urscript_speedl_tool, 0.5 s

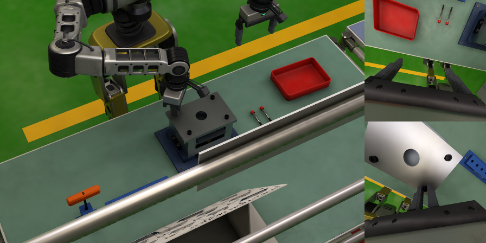R 6 1307 1031, -1 100 0, -27 0 -96, 12. L 250 1243 1282, 0 100 0, -88 0 -47, 110. Base. Camera 2374, 2 80 60, 100 -2 0

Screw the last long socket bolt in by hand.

speedl(in_tool([0.000, 0.000, 0.000, 0.01, 0.01, 2.17]), a=5) # right
rq_move(255) # right
speedl(in_tool([0.000, 0.000, 0.000, 0.00, 0.00, 0.00]), a=5) # left
rq_move(0) # left
set_base([0.000, 0.000, 0.000])
